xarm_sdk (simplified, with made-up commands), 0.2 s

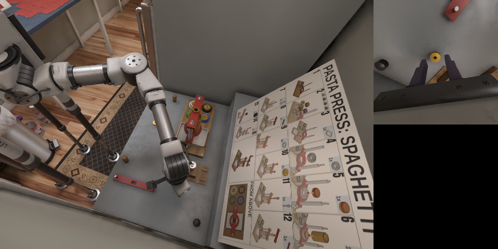R 785 -89 52, -1 1 -100, -78 62 1, 39. Camera 834 -251 753, -10 54 -84, 96 27 6
arm.set_servo_cartesian([785.2, -89.2, 52.0, 179.3, 0.0, -128.6])
arm.set_gripper_position(303)

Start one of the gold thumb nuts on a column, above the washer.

arm.set_servo_cartesian([786.2, -88.8, 48.3, 179.4, 0.1, -128.5])
